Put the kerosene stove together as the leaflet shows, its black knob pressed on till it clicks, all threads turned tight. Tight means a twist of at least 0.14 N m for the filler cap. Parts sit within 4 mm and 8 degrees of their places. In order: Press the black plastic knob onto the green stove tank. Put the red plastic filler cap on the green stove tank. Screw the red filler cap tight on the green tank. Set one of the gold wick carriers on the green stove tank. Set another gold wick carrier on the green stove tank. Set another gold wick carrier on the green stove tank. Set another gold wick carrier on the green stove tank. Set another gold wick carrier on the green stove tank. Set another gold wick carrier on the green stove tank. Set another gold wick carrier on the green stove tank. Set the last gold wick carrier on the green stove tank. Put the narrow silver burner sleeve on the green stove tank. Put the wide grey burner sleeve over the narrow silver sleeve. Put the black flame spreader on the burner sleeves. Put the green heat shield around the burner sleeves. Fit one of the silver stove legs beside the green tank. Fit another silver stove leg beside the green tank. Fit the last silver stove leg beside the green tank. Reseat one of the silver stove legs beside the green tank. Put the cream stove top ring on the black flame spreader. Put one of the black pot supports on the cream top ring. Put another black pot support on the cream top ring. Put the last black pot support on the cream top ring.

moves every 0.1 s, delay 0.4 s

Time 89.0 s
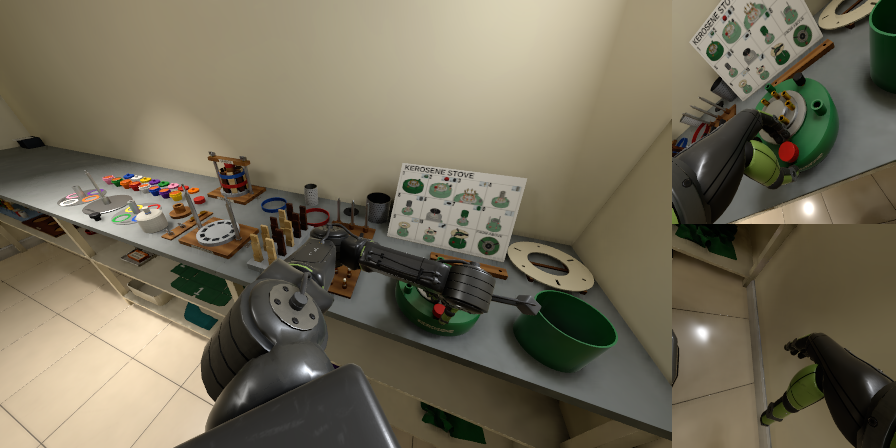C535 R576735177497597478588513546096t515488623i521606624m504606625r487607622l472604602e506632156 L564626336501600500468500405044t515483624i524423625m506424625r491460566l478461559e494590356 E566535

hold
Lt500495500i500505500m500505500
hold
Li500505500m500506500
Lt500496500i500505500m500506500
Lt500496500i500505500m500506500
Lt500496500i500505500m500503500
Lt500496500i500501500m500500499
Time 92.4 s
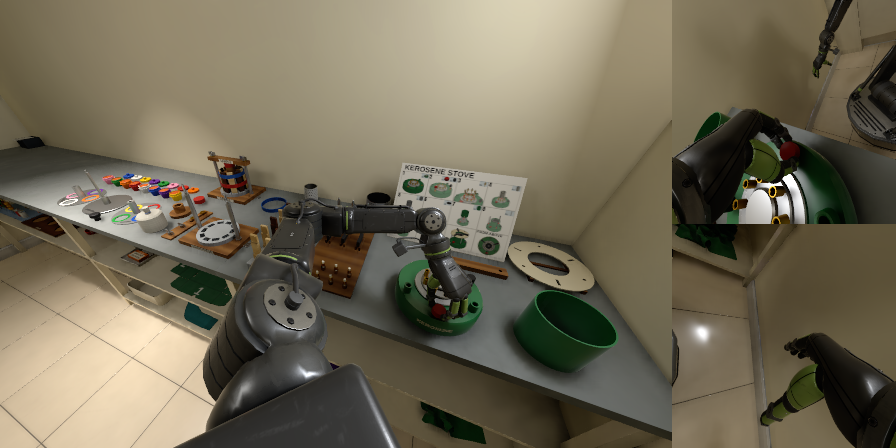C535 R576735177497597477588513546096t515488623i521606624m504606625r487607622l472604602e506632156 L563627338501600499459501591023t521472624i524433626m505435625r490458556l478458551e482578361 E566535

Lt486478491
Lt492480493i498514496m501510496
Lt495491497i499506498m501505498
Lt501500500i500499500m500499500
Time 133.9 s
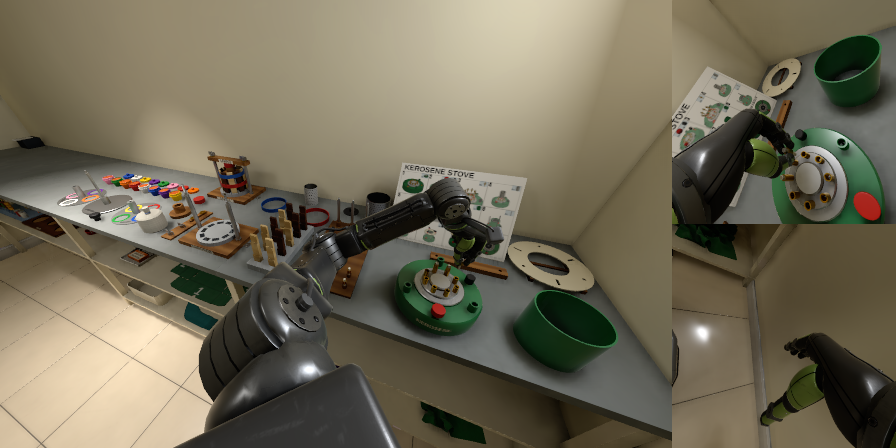C535 R576735177497597478588513546096t515488623i521606624m504606625r487607622l472604602e506632156 L581607358500600501407501463003t515463624i524445625m506445625r490457556l478458551e492595354 E566535

L499501499
hold
hold
hold
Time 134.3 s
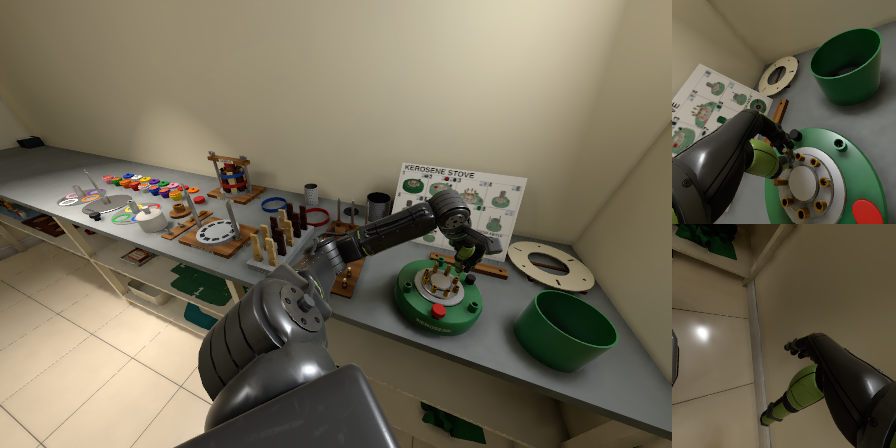C535 R576734177497597477588513546096t515488623i521606624m504606625r487607622l472604602e506632156 L583612358501600500407501464004t515464624i524445626m506445625r490457556l478458551e492598352 E566535

hold
hold
L499498499
L498498499
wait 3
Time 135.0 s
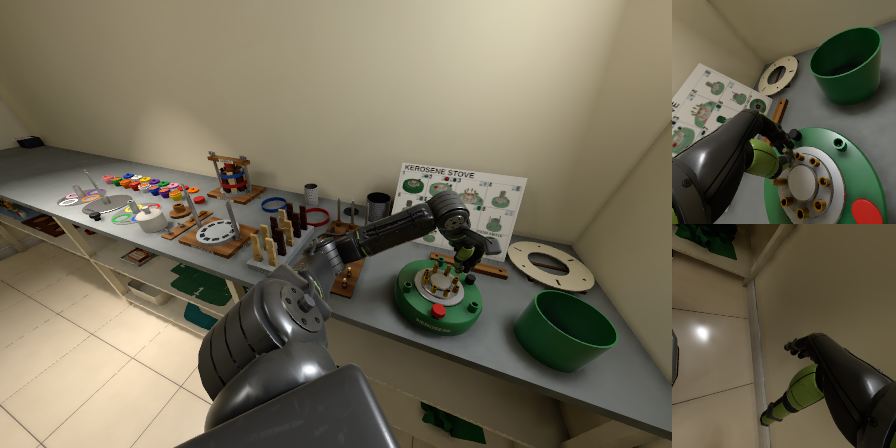C535 R576734177497597477588513546096t515488623i521606624m504606625r487607622l472604602e506632156 L582613358501600501407501464004t515464624i524445626m506445625r490457556l478458551e491598352 E566535

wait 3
L501502501498500500500
L501506502496500500500
L501509501497500500500
L500510500498500500500
L500511499
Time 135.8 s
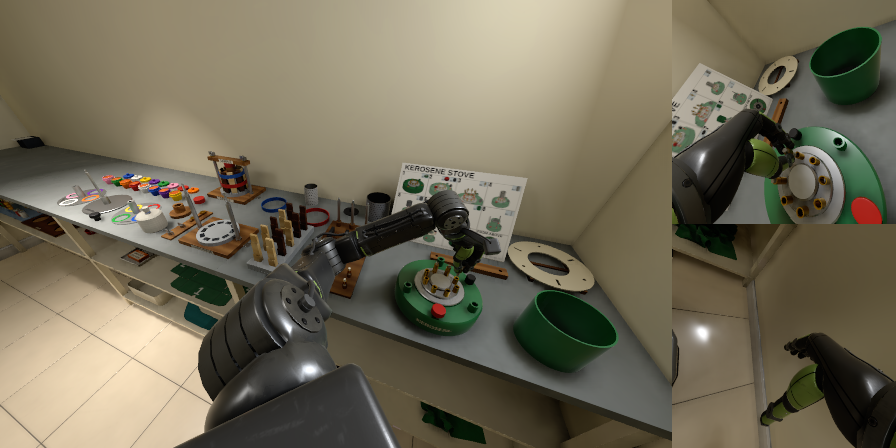C535 R576734177497597477588513546096t515488623i521606624m504606625r487607622l472604602e506632156 L582613358501600501407501464004t515464624i524445626m506445625r490457556l478458551e491598352 E566535

L500510499
L500506499
L500503499
hold
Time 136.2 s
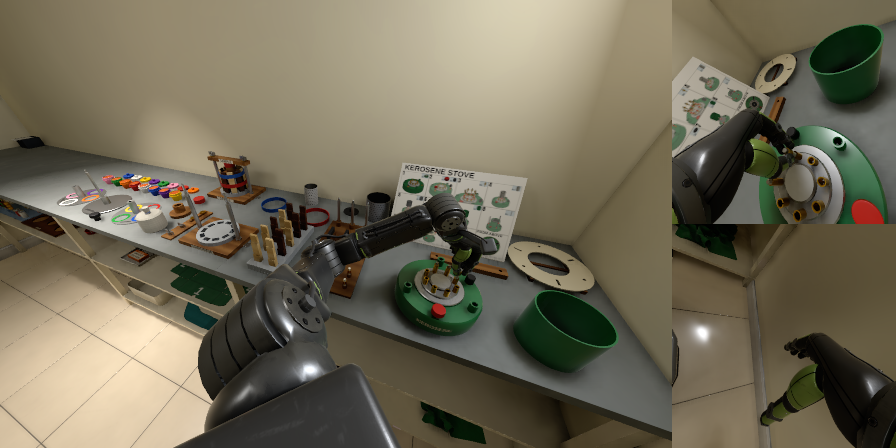C535 R576734177497597477588513546096t515488623i521606624m504606625r487607622l472604602e506632156 L582616359501600497407499464004t515464624i524445626m506445625r490457556l478458551e490599352 E566535

L500500499
hold
hold
L500499499t500497499i499502499m500502499
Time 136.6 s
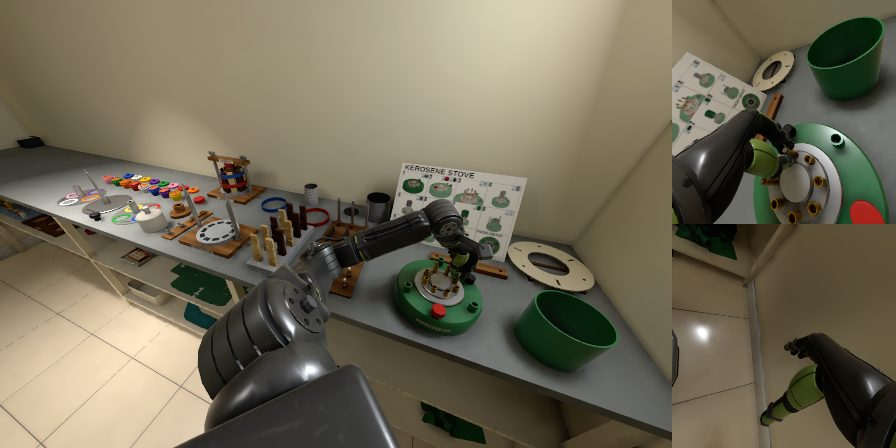C535 R576734177497597478588513546096t515488623i521606624m504606625r487607622l472604602e506632156 L582620359501600496407499464004t515464624i524445626m506445625r490457556l478458551e489600351 E566535

Lt500501500i500500501m500501500
L500498499t500502500i500498500m500498500
Lt500504500i500496500m500495500
L500498499t500510500i501487499m500487500r500501502l500501501
L500495499t500513500i500484499m500485500r500500504l501503503
L499486499t500508500i500489500r500501504l501502505
L498478499m500495500r500502506
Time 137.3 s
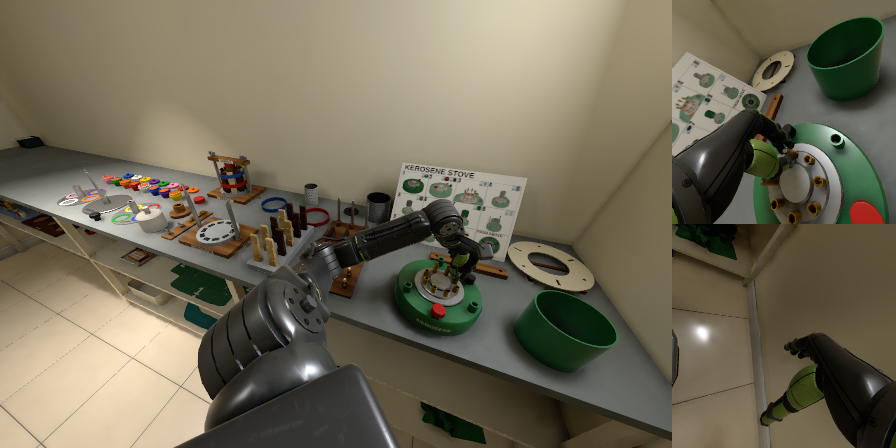C535 R576734177497597477588513546096t515488623i521606624m504606625r487607622l472604602e506632156 L582620359501600496407499464007t515466624i524444626m506444625r490457556l478458551e490600351 E566535

L493477500r500502505l500500502
L485481501r500501504l500499503
L472486503501500500500
L460490505501499500500r500500502l500500502
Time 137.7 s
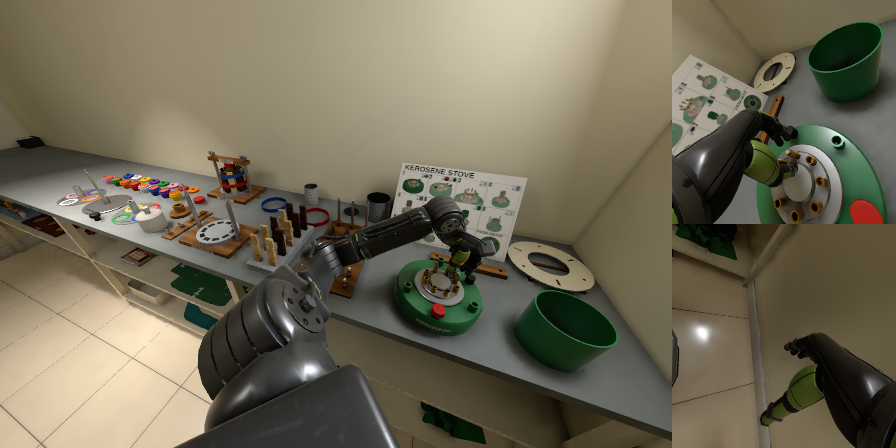C535 R576734177497597477588513546096t515488623i521606624m504606625r487607622l472604602e506632156 L582616359501600496407499464034t515477624i524429625m506429625r490458560l479461555e490599352 E566535

L453492506l500500501
L452494505501499500500
L452495504l501500501e452494494
L453496504e461509486
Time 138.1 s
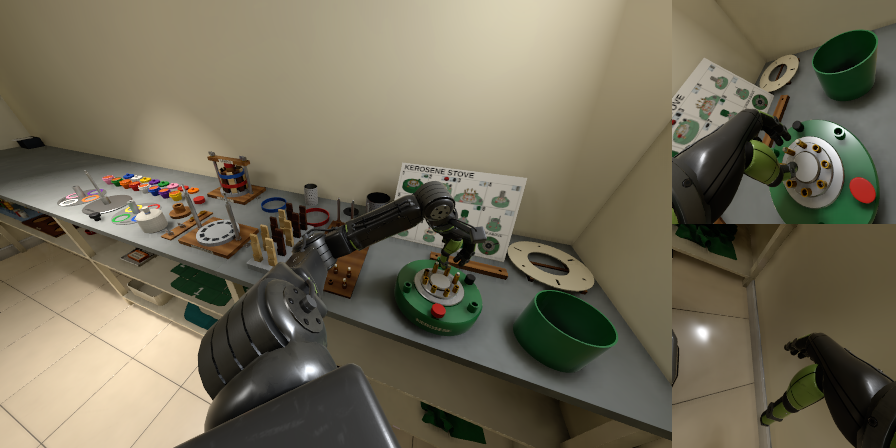C535 R576735177497597478588513546096t515488623i521606624m504606625r487607622l472604602e506632156 L576609359501600496407499464034t515477624i524429626m506429625r490460565l478460558e485596354 E566535

L454499505500500501500e470521480
L451504505501499501500e473530473
L443511507e471536464
L439519507
